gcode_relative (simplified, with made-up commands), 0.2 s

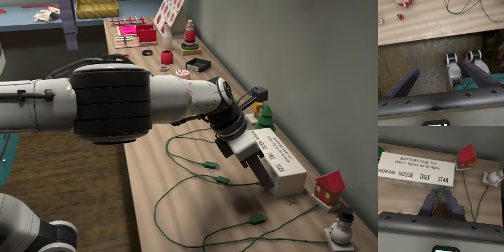R 665 -131 48, 50 -1 -86, -2 -100 0, 31. L 282 231 299, 0 0 -100, 0 -100 0, 128. Base. Camera 338 -700 568, 22 83 -51, 97 -26 0

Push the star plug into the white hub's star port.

T1 G91 G1 X-1.7 Y0.6 Z2.0 A0.0 B0.0 C0.0 S34.0
